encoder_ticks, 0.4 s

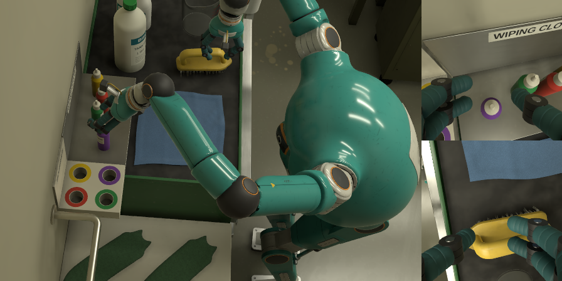R joints 153 77 -82 119 128 -98 77, 368 -156 112, 8 0 -100, 100 0 8, 31, tips 0 -25 145, 12 23 147, -12 23 147. L joints 148 62 -93 85 -83 69 -48, 656 105 149, 60 -16 -78, -26 -97 0, 38, tips 0 28 145, 12 -27 146, -12 -27 146. Torso joints 376. Base. Camera 485 1044 1563, -6 -53 -84, -99 -4 10
3792,2929,1115,3404,3499,936,2922,31,0,-25,145,12,23,147,-12,23,147,3730,2752,990,3020,1098,2830,1503,38,0,28,145,12,-27,146,-12,-27,146,376,0,0,2048

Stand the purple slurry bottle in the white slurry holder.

3792,2929,1115,3404,3499,936,2922,32,0,-25,145,12,24,146,-12,24,146,3714,2773,983,3079,1071,2808,1543,38,0,28,145,12,-27,146,-12,-27,146,376,0,0,2048
